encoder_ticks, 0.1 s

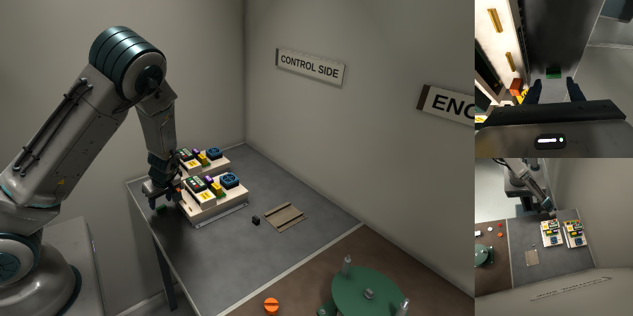R joints 5 41 37 128 -9 12 -71, 385 258 47, -8 37 -93, -97 -23 0, 50. Torso joints 590. Camera 246 -512 670, 42 74 -53, 86 -50 -2
2100,2520,2470,3506,1942,2188,1246,50,590

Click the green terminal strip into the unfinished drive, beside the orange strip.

2079,2545,2447,3502,1933,2163,1248,50,590
